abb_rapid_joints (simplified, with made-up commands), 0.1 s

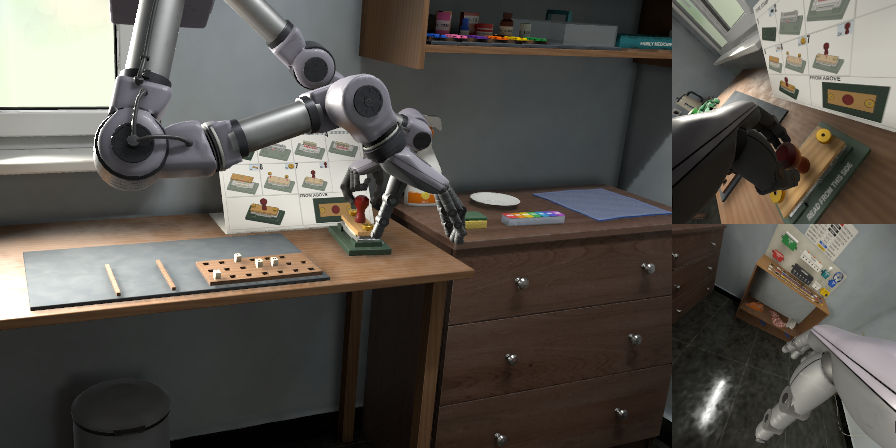R joints -19 28 129 16 -71 18, 385 -348 1072, 0 0 -100, 100 0 0, 96, tips 15 -12 123, 26 105 124, 5 106 125, -16 106 122, -40 102 103. L joints 42 8 23 -6 -101 162, 453 406 918, 0 0 -100, 98 -21 0, 37, tips 15 -21 124, 23 -73 126, 5 -73 126, -11 -40 66, -27 -38 59. Torso joints 668. Base. Camera 81 -1423 1413, 16 94 -29, 99 -15 6
T_ROB_R: MoveAbsJ [-18.7,28.0,129.4,16.2,-71.3,18.4], v10, fine, tool0;
T_ROB_R: g_MoveTo 96.0;
T_ROB_R: Set_thumb [15.0,-12.1,123.1];
T_ROB_R: Set_index [25.9,105.4,124.4];
T_ROB_R: Set_middle [5.0,106.3,125.3];
T_ROB_R: Set_ring [-16.1,106.2,121.7];
T_ROB_R: Set_little [-39.7,102.0,103.2];
T_ROB_L: MoveAbsJ [41.8,7.7,23.2,-5.7,-100.7,161.8], v10, fine, tool0;
T_ROB_L: g_MoveTo 37.3;
T_ROB_L: Set_thumb [14.9,-20.8,124.2];
T_ROB_L: Set_index [22.8,-73.2,125.7];
T_ROB_L: Set_middle [5.0,-73.0,125.6];
T_ROB_L: Set_ring [-11.3,-40.0,65.7];
T_ROB_L: Set_little [-27.0,-37.6,59.5];
Set_torso [668.3];
Set_base [0.0,0.0,0.0];

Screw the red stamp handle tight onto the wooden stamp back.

T_ROB_R: MoveAbsJ [-18.6,28.0,129.4,16.3,-71.3,18.4], v10, fine, tool0;
T_ROB_R: Set_thumb [15.0,-12.0,123.1];
T_ROB_L: MoveAbsJ [39.3,7.3,27.9,-7.5,-102.1,158.9], v200, fine, tool0;
T_ROB_L: g_MoveTo 18.8;
T_ROB_L: Set_thumb [14.9,-24.3,124.2];
T_ROB_L: Set_index [21.9,-68.0,125.6];
T_ROB_L: Set_middle [5.0,-72.0,125.6];
T_ROB_L: Set_ring [-11.5,-40.4,66.0];
T_ROB_L: Set_little [-27.1,-37.6,59.5];
